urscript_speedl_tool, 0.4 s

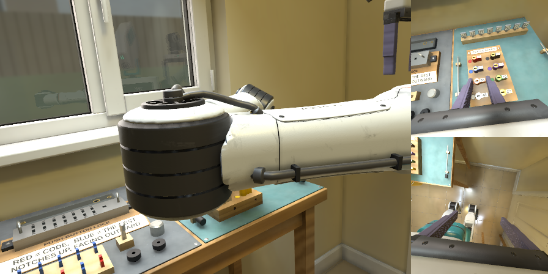R 510 29 740, 0 100 0, 84 0 55, 128. L 0 271 625, -31 81 49, 84 -1 54, 39. Base. Camera 1174, -2 22 98, 100 9 0

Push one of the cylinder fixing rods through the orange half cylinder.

speedl(in_tool([0.000, 0.000, 0.000, 0.00, 0.00, 0.00]), a=5) # right
rq_move(0) # right
speedl(in_tool([0.059, -0.039, -0.124, 0.02, -0.59, -0.02]), a=5) # left
rq_move(178) # left
set_base([0.000, 0.000, 0.000])
